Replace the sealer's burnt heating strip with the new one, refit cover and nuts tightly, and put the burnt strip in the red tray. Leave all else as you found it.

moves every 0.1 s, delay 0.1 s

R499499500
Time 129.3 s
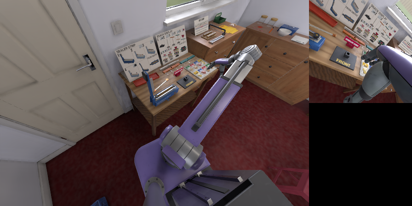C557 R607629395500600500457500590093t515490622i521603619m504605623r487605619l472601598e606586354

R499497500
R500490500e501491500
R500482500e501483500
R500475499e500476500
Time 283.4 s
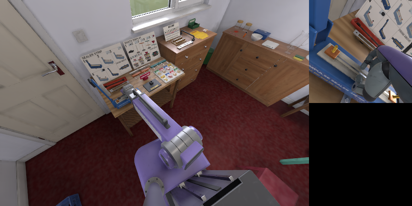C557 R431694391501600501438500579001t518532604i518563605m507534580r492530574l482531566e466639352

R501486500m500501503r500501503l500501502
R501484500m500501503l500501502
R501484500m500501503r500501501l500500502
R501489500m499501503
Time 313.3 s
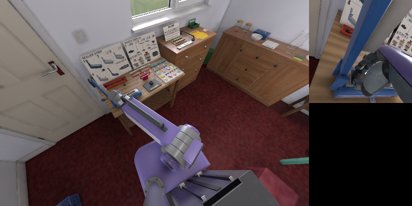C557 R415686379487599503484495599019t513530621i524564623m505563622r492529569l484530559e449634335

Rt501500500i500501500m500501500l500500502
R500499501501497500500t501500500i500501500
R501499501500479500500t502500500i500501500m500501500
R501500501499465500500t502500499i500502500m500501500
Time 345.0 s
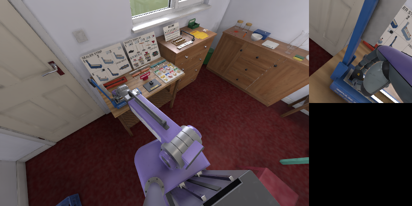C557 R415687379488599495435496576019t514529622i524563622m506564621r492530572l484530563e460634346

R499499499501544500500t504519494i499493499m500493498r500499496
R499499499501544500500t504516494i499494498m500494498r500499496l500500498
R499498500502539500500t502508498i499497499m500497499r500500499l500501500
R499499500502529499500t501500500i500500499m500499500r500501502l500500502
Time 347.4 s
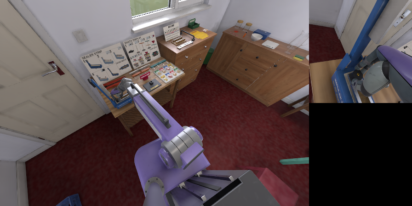C557 R415686379492599490403494522019t515528622i524563623m506562622r492530572l483530563e462635361

R501500499500529499500t501509498i498494499m499500500r500499496
R501500499500538500500t502507498i499496499m500501500r500499496
R501499499501543500500t503505499m500502501r500500496l500501499
R501500498501545500500t504504499i499497500r500500497l500501501
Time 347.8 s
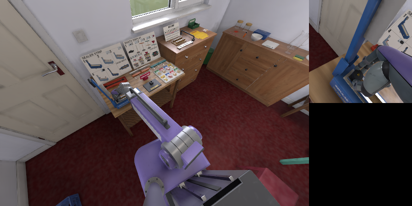C557 R415687379489599493419495559020t513528622i524563623m506564622r492529569l484530560e461635352

R500500498501545500500t504503500i499498500r500501500l500501503
R500499499501544500500t503502500r500501502l500500505
R500499499501544500500m500501500r500501503l500500506
R500499499501542500500l500500502
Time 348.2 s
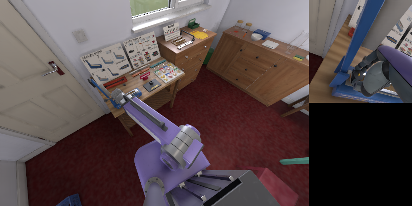C557 R415687379487599500469496595022t514527622i524563623m506565622r492530570l483531562e454634338

R500499500501533499500t501501500i500499500r500500499l500500499
R501499500501522499500t499500500i500501500m500499500r500499497
R501499500501505499500t499499500m500499500l500500498
R501499500500488499500t499499500i500502500m500501500
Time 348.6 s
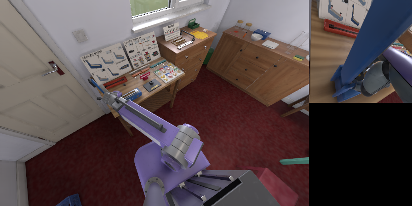C557 R415686379488599507508494599023t514527622i524563623m506566622r492530570l483531562e443635333

R502500501499471499500t500498500i500502500r500500499
R502500501499459500500t500497500i500504500m500504500
R502499501500453501500t500495499i500507500m500505500r500501502l500500502
R502498501500453501500t501497500i500507500r500501503l500501504
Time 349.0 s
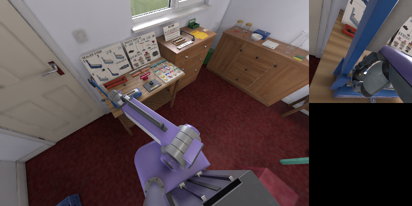C557 R415687379489599500466496594028t514524622i524566623m506568622r492529569l483531561e451634336

R501498502500453501500t501499500l500501507
R500498502500453502500t501504500i500496500m500499500r499501507l500501508
R500498502500454502500t501507500i500493500m500496501
R501498501500457502500l500501504
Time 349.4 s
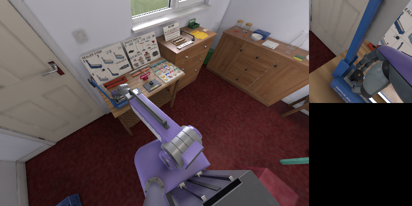C557 R415687379491599493416496554031t515524622i524570623m506571622r492531576l482532568e460635349

R501498501499469502500t500505500m500496500
R500498501499483501500t499504498i500496499m500499499r500500499
R500499500499500501500t500510497i499493499m500496498r500499497l501500498
R501499500500514500500t500511497i499493499r500499496l501499496
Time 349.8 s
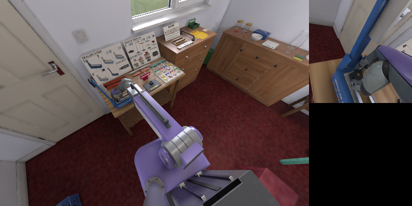C557 R415687379493599490402495521024t516527622i524564623m506567623r491531578l482532570e461635361

R502499499500528500500t500513497i499494499m500496499r500499496
R501499499500538500500t501513496i499492498m500497499r500499496l501499496
R501499499500543500500t502514496i499491498m500496499r500499496l502500496
R501499499501544500500t503513496i499492498r500499496l502500496
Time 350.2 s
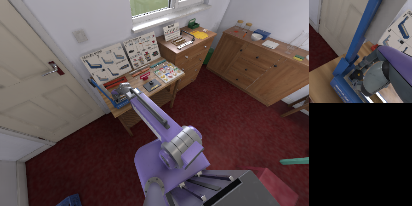C557 R415687379489599494424496565020t514529622i524563623m506564622r491530573l483531564e461635348

R500499499501545500500t504511497m500497499r500499496l501500496
R500499499501545500500t504509498i498493499r500499496l501500496
R500499500501544500500i498494499m500498500r500499496
R500499500501541499500t503506498i499496499
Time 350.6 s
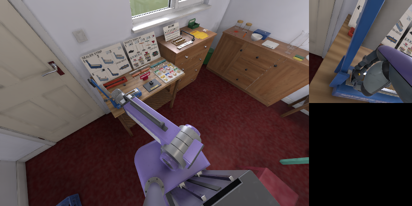C557 R415687379487599501469495595020t514529622i524564623m506564622r492529570l484531560e454634338

R499499500501533499500t501502500i500498500m500499500r500500501l500500501
R500499500501522499500t500501500i501500500m500501500r500501502l500500502
R500499500501504500500t501500500i500501500
R501499500500488499500i500502500m500501500
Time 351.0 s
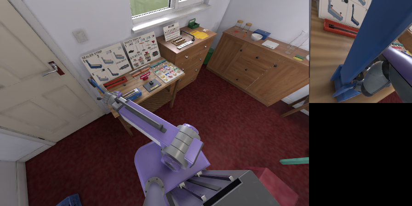C557 R415687379489599507508494600022t513527622i525563623m506565622r492529570l483531560e443635333

R501500500499471499500t501500500i500502500m500501500
R501500501499460500500t501497500i500503500m500503500
R502499501500454501500t500495500i500507500m500506500r500500502l499500502
R502499501500453501500t501496500m500506500r500501503l500499505
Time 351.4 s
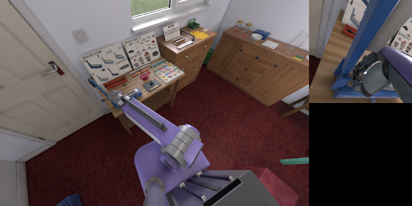C557 R415687379488599500466496594026t514526622i525566623m506568622r492529571l484531561e451635336

R502498502500453501500i499505500m500503500r500502504l500499506
R501498502500453501500t501505500i499495500m500498501r500502506l499502508
R501498502500454501500t501507500m500496501
R500498501499457502500m500495500
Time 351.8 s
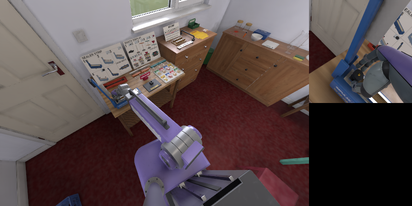C557 R415687379491599494416495554030t515525622i524569623m506571623r492531577l483531568e461635349

R500498501499469502500t500503499i500495499m500498499
R501498501499482501500t499511497i499494499m500496498r500499497l501500499
R501499501t498518494i499491498m500494497r500499496l501499496
Rt500517494i499491498m500494498
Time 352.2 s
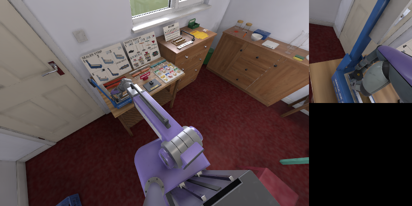C557 R415687379493599490402495520023t517527622i523564623m506566622r492531577l482532569e461635362

Rt500518494i499490498m499494499r500499496l501499496
R500499500500499500500t500518494i498490498m499495499r500499496l501500496
Rt500517495m500496499r500499496l501500496
Rt500514495i499493498m500498499r500499496l501500496
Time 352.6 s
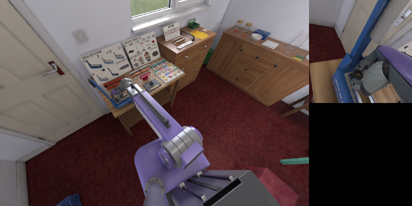C557 R415687379493599490402495518019t517528622i524562623m506563621r492530573l483531564e461635362

R501499501500504500500t499509497i500496499m500501500r500499496l501500496
R501499501500512500500t499507498i500497499m500502500r500499496l500500496
R501499500500523500500t499506499i499498500m500502501r500500496l500500499
R501499499500534500500t500505499m500502501r500501498l500500502
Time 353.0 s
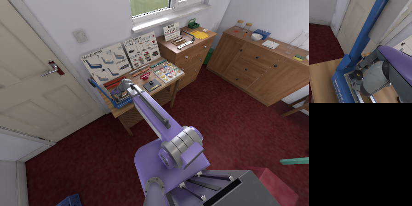C557 R415687379492599491404495529021t516527622i524562623m506564622r492529568l483531559e462635360

R501499499500541500500r500501501l500500504
R501500499500544500500t501504499i500498500r500501502l500500505
R501500499501545500500i500499500m500501500r500500503l500500505
R501499499501544500500t501503499l500500504
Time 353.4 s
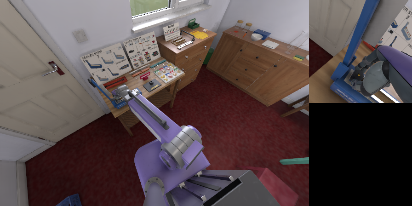C557 R415687379488599496436496576022t516527622i524562623m506566622r492530570l483531562e460635346

R500499499501544500500t501503499r499500501l500500503
R501499500501543499500t502504499i499497500m500499500
R501498501501538499500t501502500i500499500m500499500l500500501
R501498501501528499500t500499500i501500500m500499500r501500499l500500499
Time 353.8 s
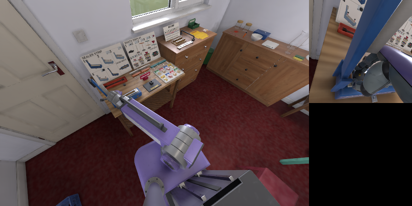C557 R415687379487599504490495599021t516528622i524562623m506567623r491530573l482531565e449635335

Ri500501500m500501500r501500499
R502500500500497499500i500502500m500502500
R502500500500479499500t501500500
R502500500500464499500t501499500i500502500m500502500
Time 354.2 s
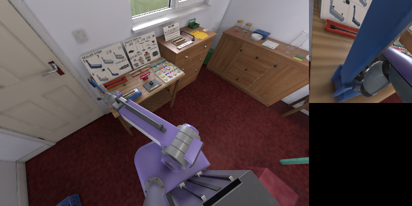C557 R415687379488599506501495600024t516526622i524563623m506568623r492530572l482531564e443635333

R502500500499456500500t500495500i500505500m500505500l500500501
R502499501499454500500i500508500r499501503l500501502
R501498502500453501500t499498500i500507500m500503500
R501498502500452501500r499501503l500501502
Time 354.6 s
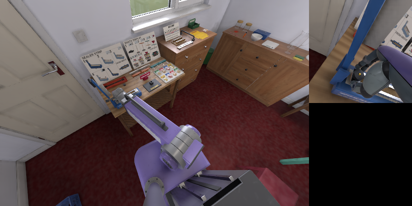C557 R415687379489599498445496583034t516522622i524570624m506572623r492530573l482531565e456635340

R501498502500453502500t499506500i500494499m500496500r500501504l500501506
R500498502500455502500t500506500
R500498501499463502500t500506500m500496500
R500498500499475501500t500501500m500496500
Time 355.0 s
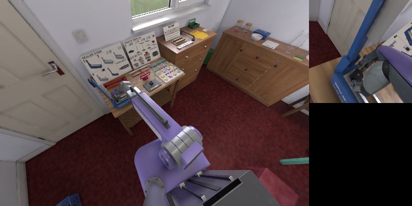C557 R415687379492599492406495535028t516525623i524566623m506569623r492531578l482532570e462635355

R501499501499491501500t499508498i499498500m500498500r500500499l501500500
R501499501500506500500t499517494i499494499m500494498r500499496l501499497
R501499500500521500500t499518494i499493498l501499496
R501499499500534500500t500518494i499491498m500494498r500499496l501499496
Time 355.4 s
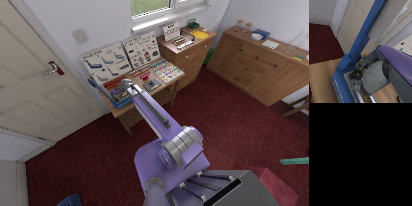C557 R415687379492599491404495529021t516528622i524564623m506564622r492531577l482532569e462635360

R500499499500542500500t502518494i498490498m500495498r500499496l501499496
R500499499500544500500t503519494r500499496l501500496
R500499499501544500500r500499496l501500496
R500499498501545500500t504517495i499492498m500497499r500499496l501500496
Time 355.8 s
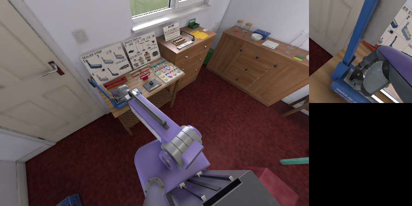C557 R415687379488599495435496576020t515529622i524563623m506563621r492530572l483531563e460635346

R499499499501544500500t504514496i499494498m500498499r500499496l501500496
R499499500501544500500t505510497i499495499m500499500r500499496l501500496
R499499500501538500500t502505499i499497500m500499500r500500499l500500499
R499499500501528499500t500501500i500499500r500501502l500500502
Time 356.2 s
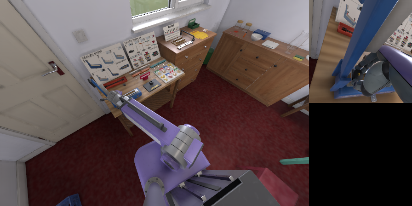C557 R415687379487599503490495599021t515528622i523564623m506564622r492529568l484531558e449635335

R499499501501513499500t500500499i500501500m500500499
R500499501501497499500t501500500m500501500
R501500501500480500500i500502500l500500501
R502500500499465500500t501500500i500502500m500501500
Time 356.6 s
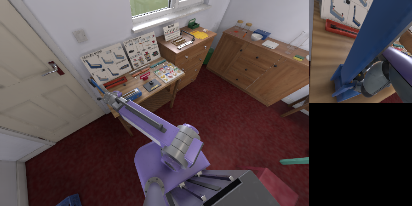C557 R415687379488599505496494600024t514526622i523565623m506565622r492530570l483531561e446635334

R502500500499456500500t501497500i500505500m500505500r500500501l500500501
R502499501500453500500t500496500i500507500m500507501r499501503l499501504
R501498502500453501500m500508501l499501505
R501498502500453501500t500499500i500503500m500504501r499501503l499501505
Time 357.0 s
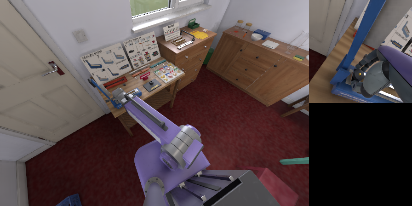C557 R415687379489599498445496583032t514523622i523570623m506571622r492530572l483531563e456635340

R501498502500453502500t501506500i500494500m500497501r500501505l500501507
R500498501499455502500t501507500
R500498501499463502500m500495500
R500498501499475501500t500502499i500496499m500499499
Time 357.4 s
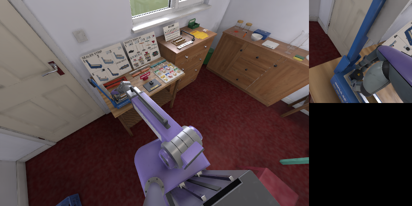C557 R415687379492599491406495535028t517525623i524567623m506570623r491532578l482532570e462635355

R501498501500487501500t498508497i500495499m500497498r500499498l500500499
Rt498514495i499493498m500495498r500499496l501499497
Rt498522493i499490498m500492497l501499496
Rt500523492i498488497m500491497r500499496l502499496
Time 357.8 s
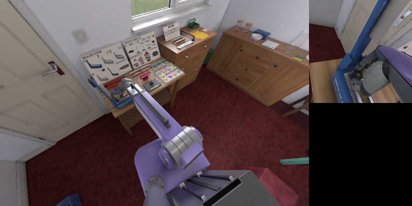C557 R415687379492599490402494519021t517528622i524563623m506565621r492531576l482532568e462635362

Rt501524490i498487496m500492497r500499496l501499496
R500499500499501500500t501523491m500493498r500499496l501499496
R500499500499507500500t500520492i498489497m500495498r500499496l501499496
R500499500500516500500t500518494i499490498m500496499r500499496l501500496
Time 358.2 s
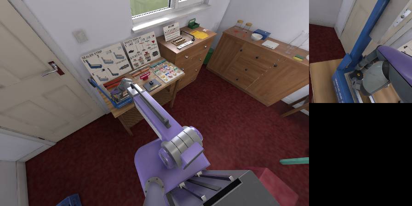C557 R415687379492599490402494520019t518529622i523562622m506563621r492530572l483530563e462635362

R501499500500529500500t500516494i499492498m500497499r500499496
R501500500500539500500t500514495i499493498m500498499r500499496l500500498
R501500500500543500500t501510497i499495499m500499500r500499496l500500498
R501500499501545500500t501507498i499497499m499501500r500500496
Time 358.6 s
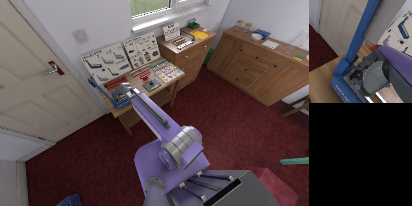C557 R415687379488599494424495565020t516529621i524562623m507564621r492528568l484530559e461635348

R500500499501545499500t501506498l500501499
R500499499501544499500t501505499i499497499l500501501
R500499500501544500500t502509498i499494499m500497499r500501498
R500499500501542500500i499495499
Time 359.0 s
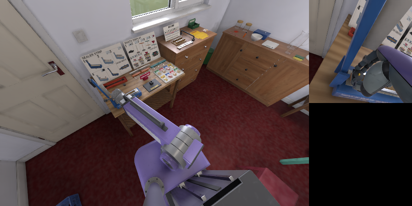C557 R415687379487599501469495595021t516528621i524563623m506566622r492529566l483531557e454634338

R500499500501533499500t501503499i500498500m500499500r500500499l501500500
R500499500501522499500t500499500i500501500m500501500r500499500l500500499
R501499500500505499500i500502500m500502500
R501500500500488499500t501499500i500502500
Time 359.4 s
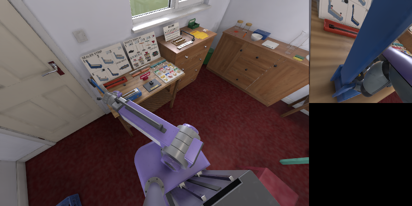C557 R415687379488599507508494599022t515527622i524563623m506566622r492529566l483531557e443635333

R502500500500471499500i500502500m500502500
R502500501499459500500t501497499i500504499m500503500
R502499501499454500500i500504499
R502499501500453501500t500497500m500501500
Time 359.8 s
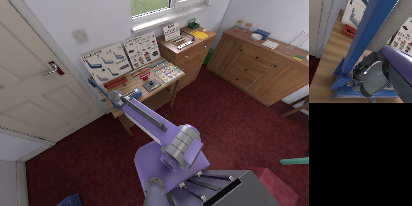C557 R415687379488599500466496594027t516525621i524566623m506569622r492528566l483531557e451635336

R502498502500453501500i500503499r500500503l500500502
R501498502500453501500t499501501i500497500m501501501r499503512l499501514
R500498502499454502500t499505501i500499501m501498502
R500498501499457502500i500498500m500498501
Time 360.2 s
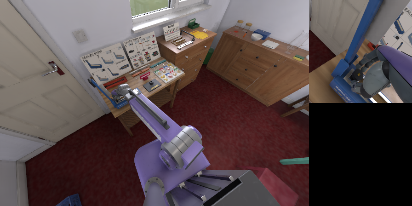C557 R415687379491599494416496554030t516524622i524567623m506570622r492529573l482531564e461635349

R500498501499469502500t500505500i500498500m500496500
R500498500499483501500t499505498m500499499
R501499500499499501500t499514495i499494499m500496498r500499496l501500498
R501499500500513500500t499522492i498490498m499492497l502499496
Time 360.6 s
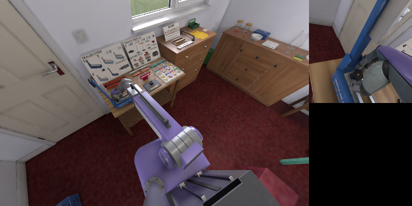C557 R415687379492599490403495523026t518525623i524565623m506566622r491531578l482532570e462635361

R501499500500528500500t500527490i498488497m499490496r500499496
R500499499500539500500t500524491i498488497r500499496l502500496
R501499499500544500500t502523492m500493498r500499496l502500496
R500499499501544500500t502522492m500494498r500499496
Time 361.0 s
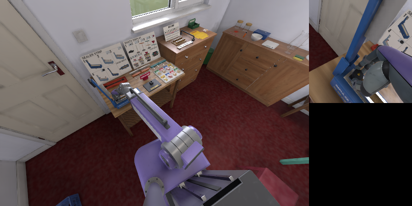C557 R415687379489599493419495559019t516529621i523564623m506563621r492530574l483531565e462635352

R500499499501545500500t502520493m500494498r500499496l501499496
R500499499501545500500t502517494i499491498m500496498r500499496l500499496
R500499500501544500500t503514495i499492498m500497499r500499496
R499499500501542500500t502510497i499495499m500498499l500500499
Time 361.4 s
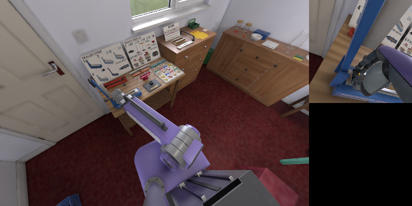C557 R415687379487599501469495595020t515529622i523564623m506564621r492529570l484530560e454635338

R499499500501533500500t501504499i500498500m500499500r500500501l500500501
R500499501501522499500t501500500i500501500m500499500r500501502l500500502
R501499501501505499500t501500500m500500499
R501499501500489499500t502500500i500502500m500500499
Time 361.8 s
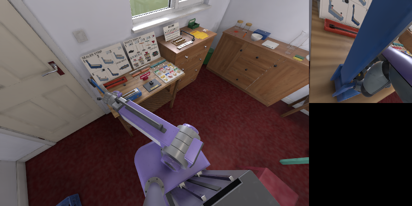C557 R415687379489599507507494600023t514527622i524564623m506565622r492529570l483530560e443635333

R501500500499472500500m500501500
R501500501499460500500t501498499i500504500m500503500
R502499501500454500500t500496500i500506500m500507501r500500502l500500503
R502499501500453501500m500508501r500501503l500501505
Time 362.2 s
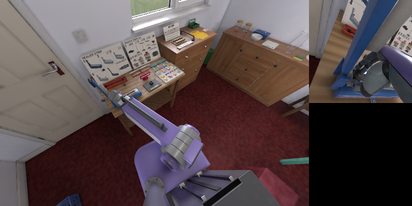C557 R415687379488599501466496594026t516526622i524567623m506567621r492529571l483530561e451635336

R502499501500453501500t500498500m501505501
R501498502500453501500t500503500i500498500m501500501r499502505l499503508
R500497502499454502500t500506500i500495500m501496500
R500498501499458502500m500496500
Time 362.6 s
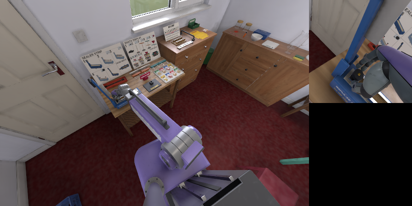C557 R415687379491599494416496554032t515524622i524570623m506572623r491531576l483531567e461635349

R500498500499469502500t500504500i500496500m500495500
R500499501499482501500t498500500m500496500l500500501
R500499500499492500500t498503499m500499500
R501499500t499510497i500496499m500498499r501499496l501499498
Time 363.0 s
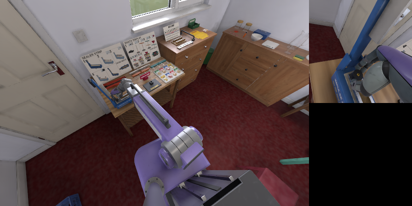C557 R415687379493599490402495519025t517526622i524565623m507566623r491532579l482532570e461635362

Rt499512497i499496499m499498499l501499496
Rt500513497i499494499m499496499r500499496
Rt500513496i499494499m500496499r500499496l501499497
R500499500500504501500t500514496i499492499m500496499r500499496l501500497
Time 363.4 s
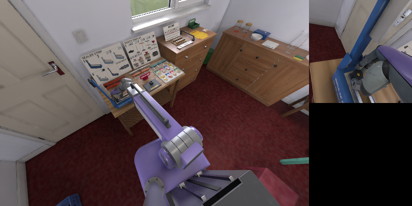C557 R415687379493599490402495519021t517529622i523564623m506565622r492531575l483531566e461635362

R500499500500511501500t500516495i499491498m500495498r500499496l501500497
R500499500500522500500t500518494r500499496l501500497
R501500500500534499500t500516495i499493499r500499496l501500496
R501500499500542500500t501513496i499495499m500497499r500499496l501500496
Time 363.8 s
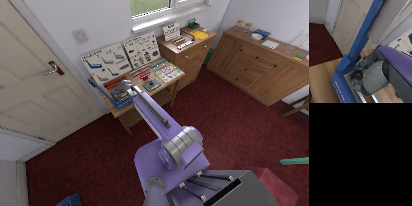C557 R415687379491599491408495539020t515529622i524562623m506564622r492530571l483531562e462635358

R501500499500545500500t502511497i499496499m500498500r500499496
R500500499501545500500t503508498i499497499m500499500r500499496l500500498
R500500499501545500500t504506499i499498500m500499500r500500497
R500499500501544500500t504505499i499499500m500499500r500501498l500500502
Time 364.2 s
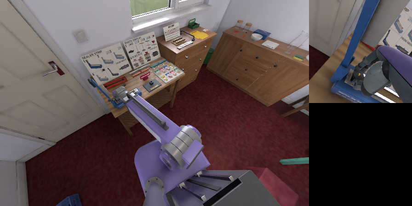C557 R415687379487599499455495589021t513529622i524563623m506566623r492528566l483531558e455635339

R500499500501544499500t504504499m500499500r500501501l500500504
R501499501501538499500t502502500m500499500l500500502
R501499500501529500500t500501500i500499500r500499500l500500499
R501499500501514500500t500501500i501500500m500501500
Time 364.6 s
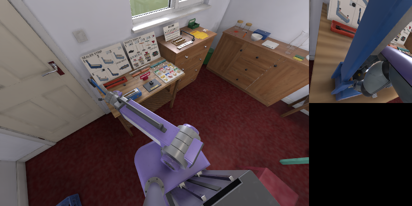C557 R415687379488599505501495600023t513527622i523563623m506566623r492529568l483531560e446635334

R501500500500496499500t500501499m500502500
R501500501500479499500t500500499i500502500m500502500r500500499
R501500501500465499500t500499499m500502500
R502500500499456500500t500496500i500505500m500505500r499500500
